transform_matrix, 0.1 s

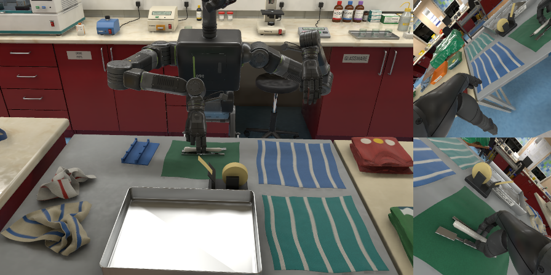R 535 -10 825, 0 0 -100, 100 7 0, 11, tips 15 33 124, 24 59 125, 6 59 125, -10 43 56, -22 42 51. L 315 394 953, 0 0 -100, -100 0 0, 96, tips 15 12 123, 21 -106 124, 4 -106 125, -13 -107 122, -28 -104 102. Base. Camera 1634 68 1520, -86 -4 -51, -5 100 0
right matrix: -0.066 0.998 0.000 0.535 0.998 0.066 0.001 -0.010 0.001 0.000 -1.000 0.825; gripper: 0.011; thumb: 0.015 0.033 0.124; index: 0.024 0.059 0.125; middle: 0.006 0.059 0.125; ring: -0.010 0.043 0.056; little: -0.022 0.042 0.051
left matrix: 0.000 -1.000 -0.002 0.315 -1.000 0.000 -0.002 0.394 0.002 0.002 -1.000 0.953; gripper: 0.096; thumb: 0.015 0.012 0.123; index: 0.021 -0.106 0.124; middle: 0.004 -0.106 0.125; ring: -0.013 -0.107 0.122; little: -0.028 -0.104 0.102
base: 0.000 0.000 0.000

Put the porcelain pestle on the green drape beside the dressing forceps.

right matrix: -0.066 0.998 0.000 0.535 0.998 0.066 0.001 -0.011 0.001 0.000 -1.000 0.826; gripper: 0.000; thumb: 0.015 0.040 0.122; index: 0.023 0.056 0.124; middle: 0.006 0.056 0.123; ring: -0.010 0.044 0.055; little: -0.021 0.042 0.051
left matrix: 0.000 -1.000 -0.001 0.315 -1.000 0.000 -0.001 0.394 0.001 0.001 -1.000 0.952
